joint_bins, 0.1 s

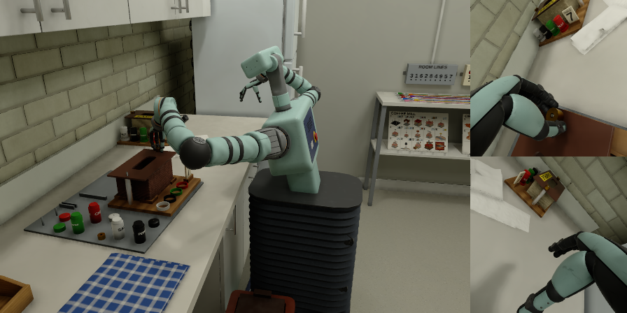R joints -30 83 88 133 137 -112 70, 326 -392 193, 0 0 -100, 100 0 0, 81, tips 13 -10 103, 18 89 104, 3 90 105. L joints 83 88 -46 117 115 -80 45, 519 236 141, 0 1 -100, -85 52 1, 21, tips 14 -23 105, 21 -56 106, 6 -58 105. Torso joints 146. Base. Camera -151 1392 640, 28 -88 -38, -95 -30 -1

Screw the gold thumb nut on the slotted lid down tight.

128 128 128 128 128 128 128 255 128 128 128 128 128 128 128 128 128 144 121 113 134 121 97 194 71 128 127 129 128 129 128 128 130 128 128 128 128 128
